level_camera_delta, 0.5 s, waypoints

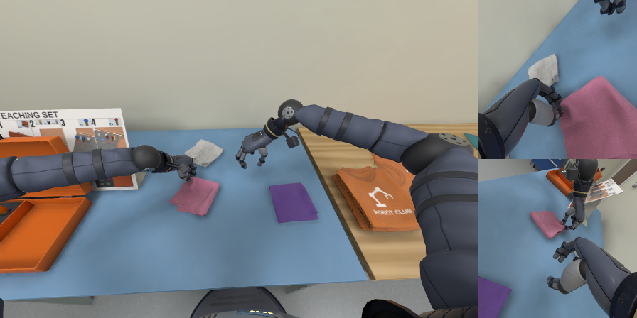R 49 433 396, 1 100 0, -100 1 -7, 40, tips 15 19 124, 23 74 125, 6 74 125, -10 40 67, -21 40 59. L -194 501 382, 4 100 -5, -32 -3 -95, 0, tips 15 -43 122, 23 -58 125, 6 -56 124, -10 -43 56, -22 -42 51. Base. Head -3 46. Camera 531, 0 72 70, 100 0 0

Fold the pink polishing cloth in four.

R500500500500500500501t500501500i500499500m500500500r500500500l500500499 L501453485508509514501t501494498i499505498m501504498r500500500l500500500 B500500500
